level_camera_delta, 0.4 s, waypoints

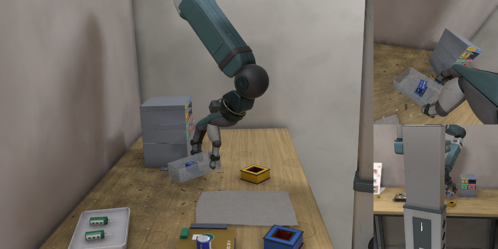R 25 329 946, -19 98 -11, -52 -1 86, 53, tips 15 10 124, 21 77 126, 4 78 125. Base. Camera 386, -1 24 97, 100 6 0

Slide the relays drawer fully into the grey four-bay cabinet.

R552473529498535506485t500508500i500494499m500500501 B500500500
